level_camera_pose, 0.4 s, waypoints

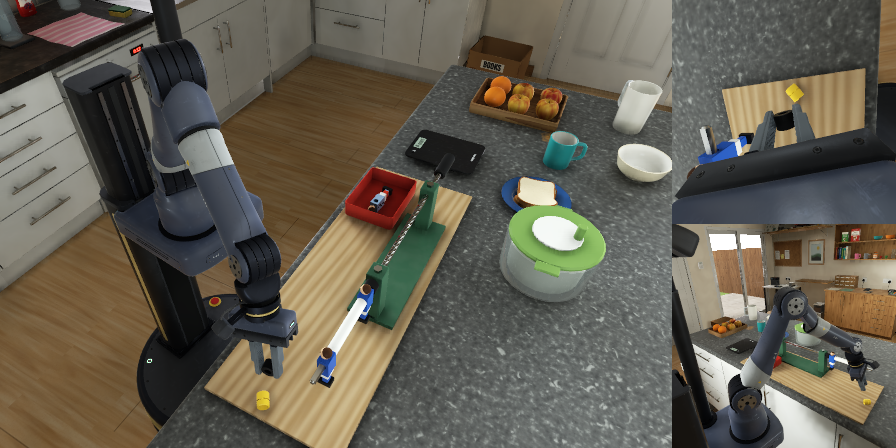R -118 794 458, 5 94 -34, -93 17 31, 26. Base. Camera 899, 0 69 73, 100 -1 0
R471699364505594466407517531026 B500500500

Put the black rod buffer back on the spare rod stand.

R484690349505593464414522545000
